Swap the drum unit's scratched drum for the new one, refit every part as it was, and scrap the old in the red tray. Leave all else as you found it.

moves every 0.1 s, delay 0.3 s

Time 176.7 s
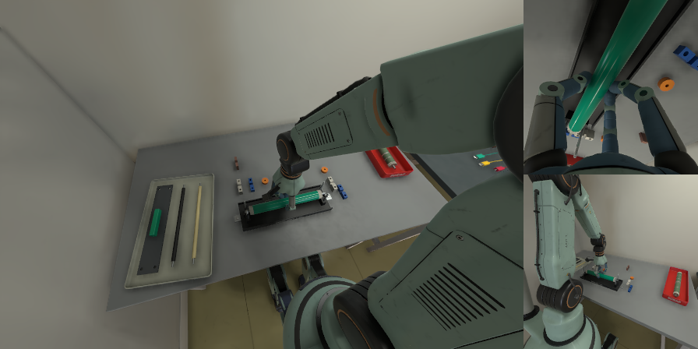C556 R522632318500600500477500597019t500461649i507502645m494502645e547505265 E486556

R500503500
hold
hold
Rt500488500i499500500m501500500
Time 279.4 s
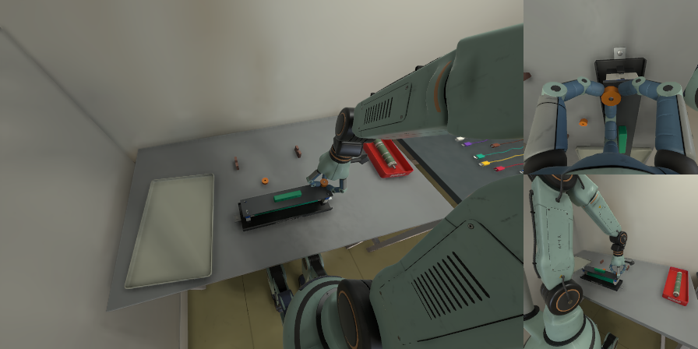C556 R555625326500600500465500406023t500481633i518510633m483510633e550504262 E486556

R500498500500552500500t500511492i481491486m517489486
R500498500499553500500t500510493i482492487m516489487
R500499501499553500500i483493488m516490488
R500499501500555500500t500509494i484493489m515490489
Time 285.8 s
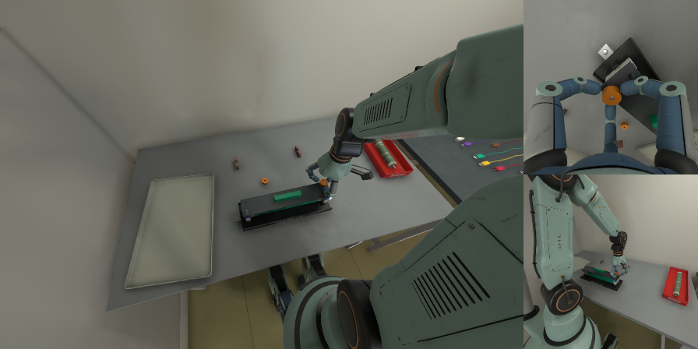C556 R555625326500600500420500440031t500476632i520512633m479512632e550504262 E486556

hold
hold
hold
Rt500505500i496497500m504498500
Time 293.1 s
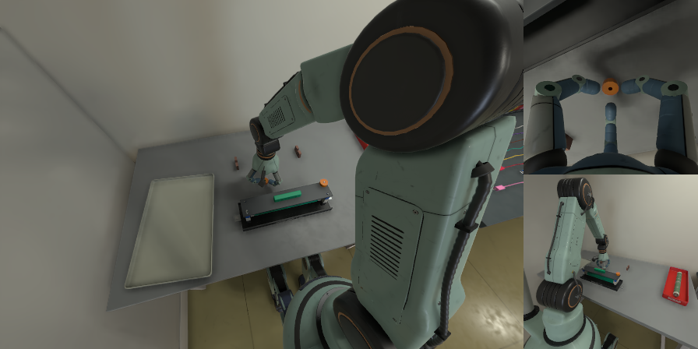C556 R506640341500600500421500562034t500475632i522512633m478513633e535515286 E486556

hold
hold
hold
Rt500505500i495498500m505497500
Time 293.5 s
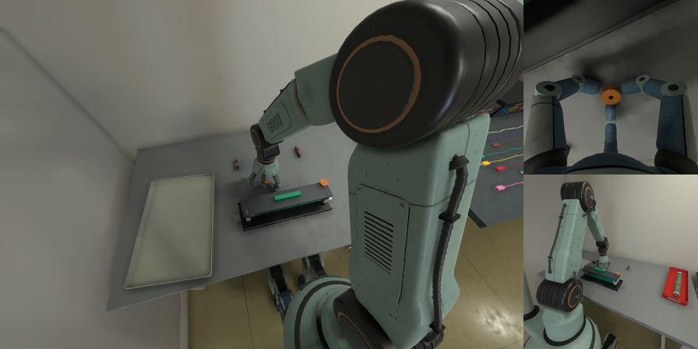C556 R507644340500600500422500562034t500475632i522512633m478513633e534517289 E486556

hold
Ri495498500
Rt500503500i495497500m505497500
Rt500503500
Rt500499500i499499499m501499499
Rt500501499i496498497m504498497
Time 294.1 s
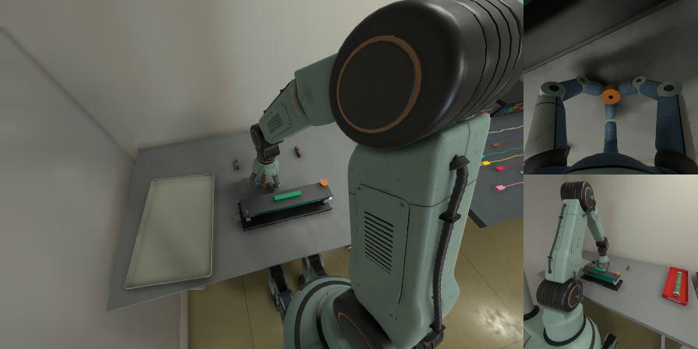C556 R506644340500600500422500562025t500480632i518510633m482510633e534517289 E486556

Rt500503497i493496495m507496495
Rt500505496i492496494m508496494
Ri493496495m507496495
hold
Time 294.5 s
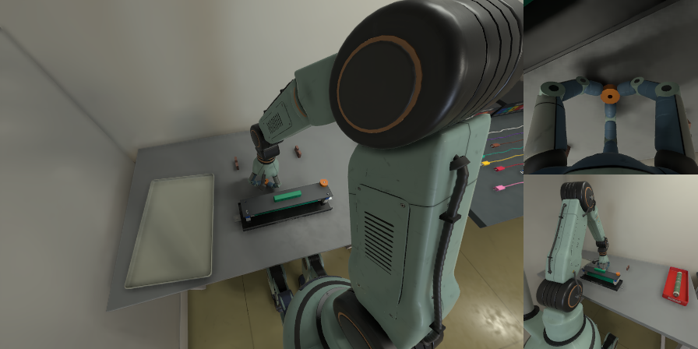C556 R506644340500600500422500562023t500480633i516509633m484509633e534517289 E486556

Rt500504498
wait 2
R500494500500495500500
R500488500500488500500
R499480497500476500500
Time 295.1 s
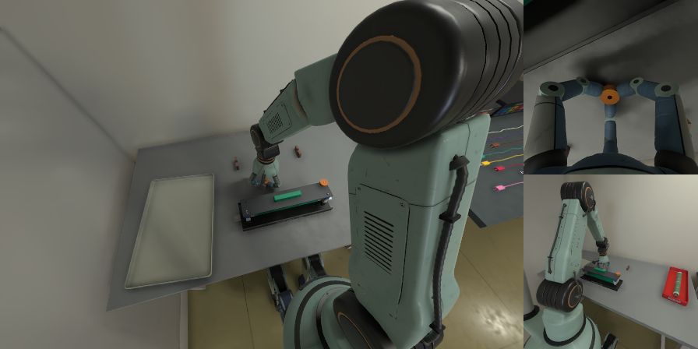C556 R506644340500600500422500562021t500480631i515509631m484509632e534517289 E486556

R497474493500465500500
R495472488501459500500
R494474484501457500500
R493477480500457500500
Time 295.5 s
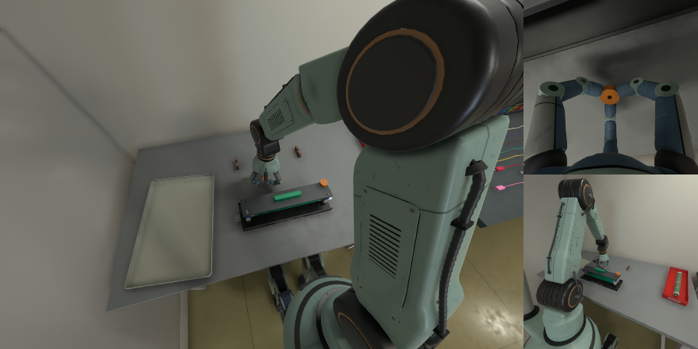C556 R506639340500600500411500546021t500480631i515509631m484508632e536515286 E486556

R492480478499457499500
R491482476500457499500
R491484475500458500500
R491487473499458500500
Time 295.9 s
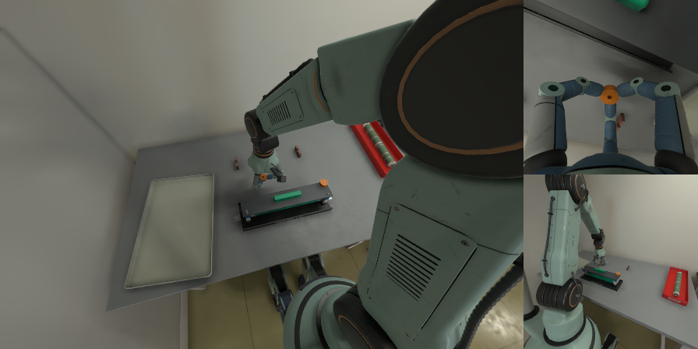C556 R504628333500600501401500483021t500480631i515509631m484508632e539509276 E486556

R490489472499457500500
R489491472500457500500
R489493471500456500500i494496497m506496497
R489496471499457500500
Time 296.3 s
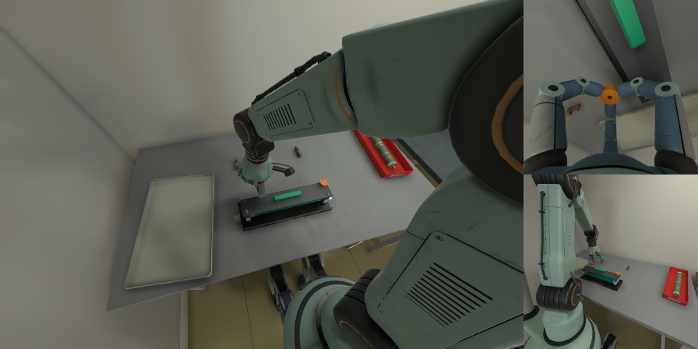C556 R499620322500600500432500427021t500480631i515509631m484508632e543506267 E486556

R489498472499459501500
R491504476500462501500
R494508482500470500500
R496505491500484500500
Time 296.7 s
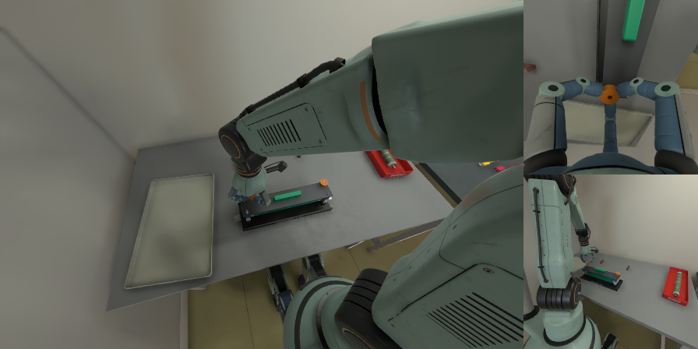C556 R494617310500600500490500400021t500480631i515509632m484508632e546504262 E486556

R499502497499494500500
hold
hold
R500501499
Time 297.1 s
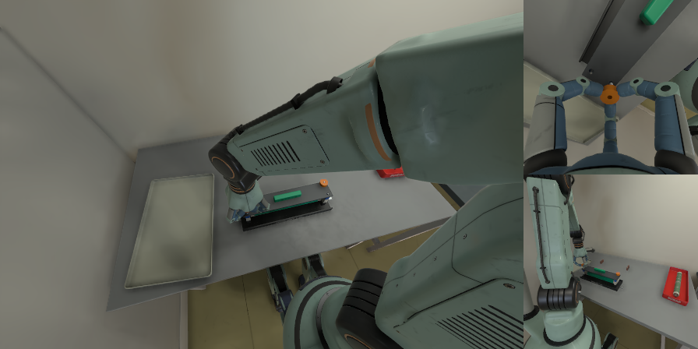C556 R491619302500600501534500406021t500480631i515509632m484508632e547503260 E486556

R500503498
R500506498
R500508499
R500506500
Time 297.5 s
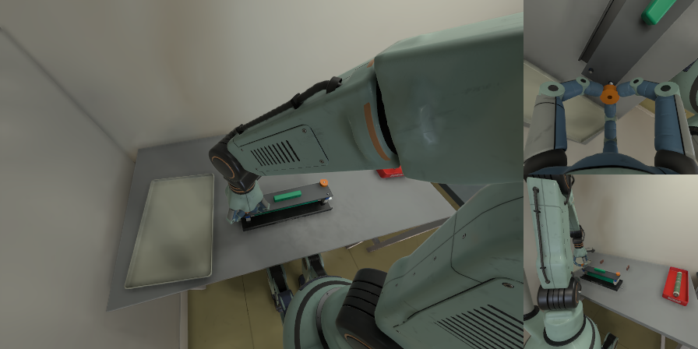C556 R491620302500600500535500406021t500480631i515509632m484508632e547503261 E486556

R500502500t500505497i495495496
hold
hold
R500505501500508500500t500508495i490493493m511494492
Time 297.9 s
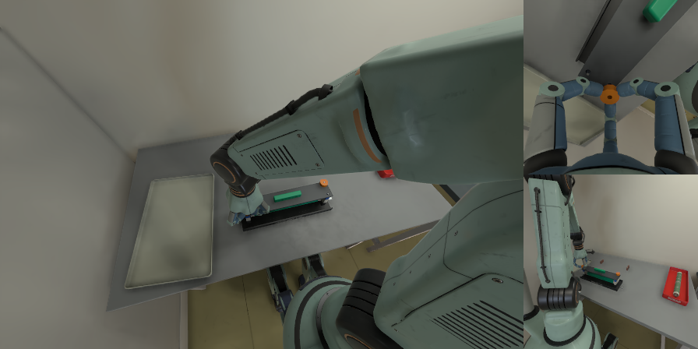C556 R492622301500600500535500406021t500480632i515508632m484508632e546504261 E486556

R500509502500518500500t500513492i484490488m516491487
R500507502500533500500m516490487
R500502502500547500500
R500501501500554500500t500512493i483489488m516488488
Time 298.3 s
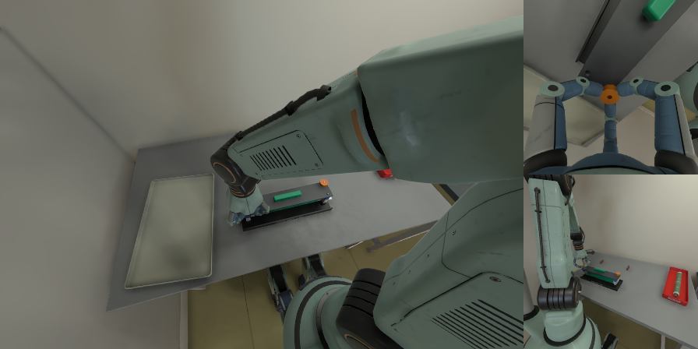C556 R491623301500600500530500405021t500480631i516508632m485508632e545504262 E486556

R501502501500556500500i483488487m516488487
R501502501500554500500
R501501501499555500500
R501501501499554500500
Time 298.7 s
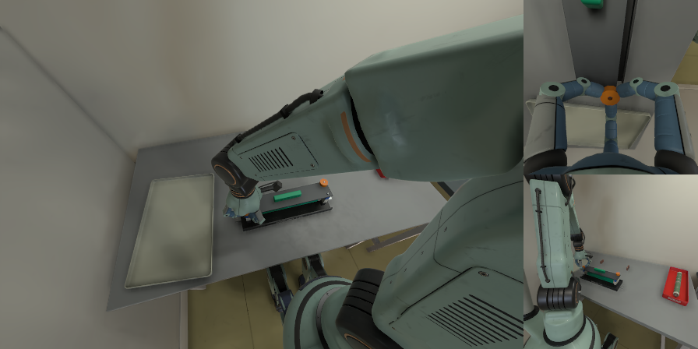C556 R491624302500600500468500405019t500481630i515508631m486509631e544504263 E486556

R501502501499555500500
R502502501500554500500i484489488m516488488
R502501500500555500500
R501502500499555500500
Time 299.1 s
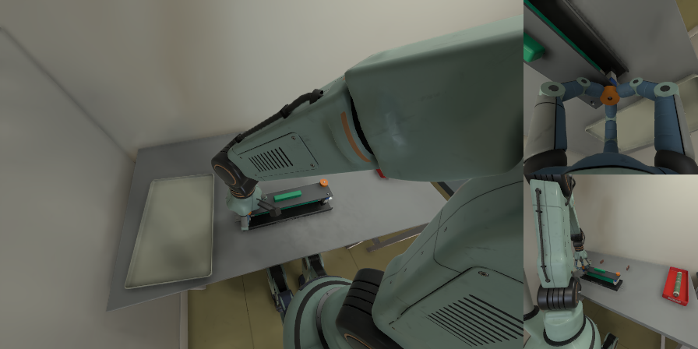C556 R491624302500600500409500459019t500481630i515508631m485509631e544504263 E486556

R501502500499554500500
R501501499500554500500
R501502499500554500500
R501502499499554500500
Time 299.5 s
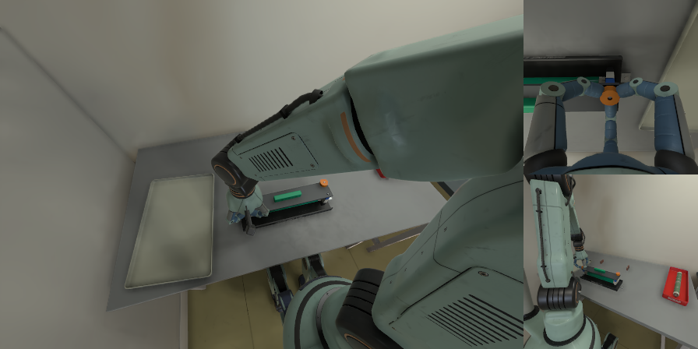C556 R491625302500600500408500539019t500481630i515508631m485509631e544504263 E486556

R501502499499554500500
R501502499500554500500
R500502499500555500500
R500502499500555500500
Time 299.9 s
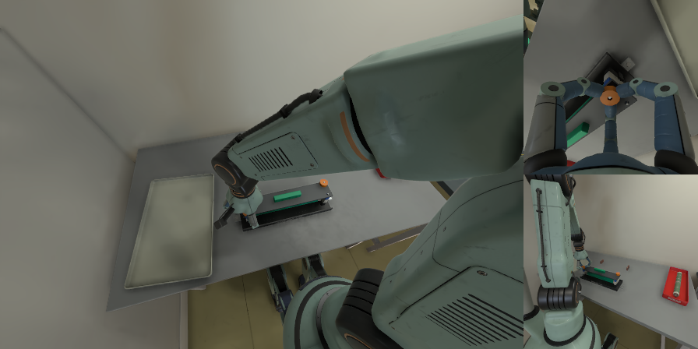C556 R491625302500600500466500594019t500481630i515508631m485509631e544504263 E486556

R500502499500554500500i485489489m515488488
R499502499500555500500
R499502499499555500500
R499502500499556500500
